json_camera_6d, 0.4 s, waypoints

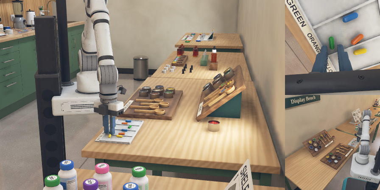R -130 140 1479, 1 96 26, 86 13 -49, 18. Base. Camera 541, -1 -97 -26
{"arm": {"position": [-0.130, 0.140, 1.479], "rotation": [0.511, -0.230, 0.828, 0.860, 0.129, -0.494], "gripper": 0.018}, "base": [0.000, 0.000, 0.000]}

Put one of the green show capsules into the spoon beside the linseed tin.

{"arm": {"position": [-0.130, 0.140, 1.479], "rotation": [0.511, -0.230, 0.828, 0.860, 0.128, -0.495], "gripper": 0.009}, "base": [0.000, 0.000, 0.000]}
